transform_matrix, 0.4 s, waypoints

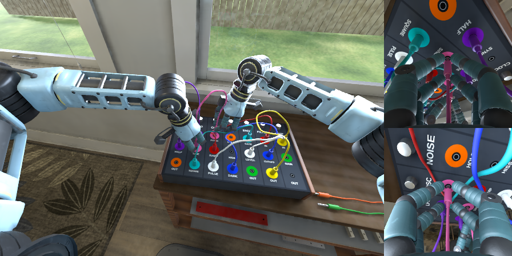R 526 -22 117, -6 25 -97, -97 -26 0, 9, tips 19 -12 131, 19 13 131, -19 13 131, -19 -13 131. L 440 68 117, 18 -19 -97, 70 71 0, 7, tips 18 11 132, 19 -12 131, -19 -12 131, -19 12 131. Base. Camera 132 14 535, 66 12 -75, 18 -98 0
right matrix: 0.249 -0.966 -0.065 0.526 -0.933 -0.257 0.251 -0.022 -0.259 -0.002 -0.966 0.117; gripper: 0.009; thumb: 0.019 -0.012 0.131; index: 0.019 0.013 0.131; middle: -0.019 0.013 0.131; ring: -0.019 -0.013 0.131
left matrix: -0.687 0.703 0.183 0.440 0.678 0.711 -0.185 0.068 -0.260 -0.003 -0.966 0.117; gripper: 0.007; thumb: 0.018 0.011 0.132; index: 0.019 -0.012 0.131; middle: -0.019 -0.012 0.131; ring: -0.019 0.012 0.131
base: 0.000 0.000 0.000

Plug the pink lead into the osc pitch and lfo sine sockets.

right matrix: 0.249 -0.966 -0.064 0.526 -0.933 -0.257 0.251 -0.023 -0.259 -0.002 -0.966 0.110; gripper: 0.000; thumb: 0.019 -0.004 0.131; index: 0.019 0.005 0.131; middle: -0.019 0.008 0.131; ring: -0.019 -0.008 0.131
left matrix: -0.687 0.703 0.182 0.440 0.678 0.711 -0.186 0.068 -0.260 -0.004 -0.966 0.110; gripper: 0.000; thumb: 0.018 0.001 0.131; index: 0.019 -0.004 0.131; middle: -0.019 -0.011 0.131; ring: -0.019 0.009 0.131
